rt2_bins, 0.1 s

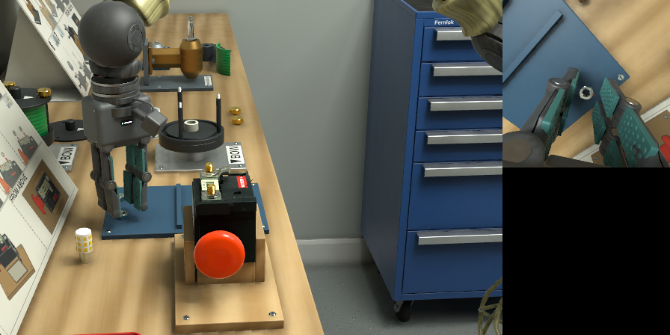R 821 -212 42, 0 1 -100, 100 9 0, 28. Camera 1191 810 525, -46 -81 -38, -87 49 0

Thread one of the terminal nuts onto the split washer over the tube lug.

0 128 128 124 128 128 128 192
